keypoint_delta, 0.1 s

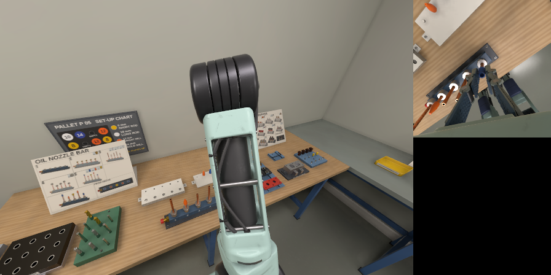R 69 602 449, 0 100 0, 100 0 -5, 16. Base. Camera 740, 0 55 83, 100 0 0

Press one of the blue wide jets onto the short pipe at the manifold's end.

R501508500516500499484500501 B500500500
